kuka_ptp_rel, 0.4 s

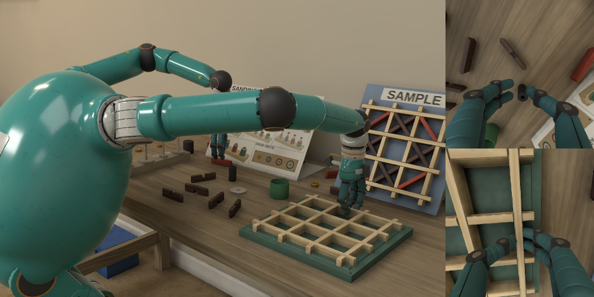R joints 106 89 -95 72 108 -71 -2, 558 -514 817, 6 1 -100, 99 9 6, 6, tips 0 -12 145, 12 11 146, -12 11 146. L joints 132 32 -94 85 -72 77 113, 492 -54 875, 0 0 -100, 82 58 0, 19, tips 0 19 145, 12 -18 146, -12 -18 146. Torso joints 376. Base. Camera -456 -1179 1320, 62 73 -28, 76 -65 0

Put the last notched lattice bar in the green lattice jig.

R: GRIP(9.2)
R: SET_thumb({thumb_x 0.0, thumb_y -25.2, thumb_z 12.5})
R: SET_index({index_x 0.0, index_y 22.9, index_z 10.1})
R: SET_middle({middle_x 0.0, middle_y 20.0, middle_z 8.9})
L: GRIP(19.0)
